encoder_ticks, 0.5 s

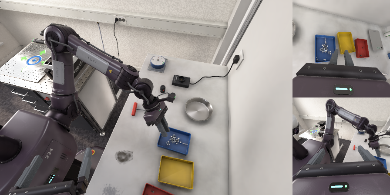R joints 107 35 -45 97 -66 58 -91, 317 27 1257, -38 84 -39, 91 42 1, 110. L joints 3 147 -3 116 -5 32 -20, 532 252 1027, 54 -39 -74, -19 -92 34, 20. Torso joints 549. Camera 543 12 1619, -20 53 -82, 96 29 -4
3262,2444,1531,3157,1302,2709,1016,110,2077,3719,2014,3372,1995,2416,1820,20,549

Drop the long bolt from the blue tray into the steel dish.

3264,2443,1531,3155,1301,2710,1017,110,1881,3720,2180,3369,1751,2128,1795,20,548
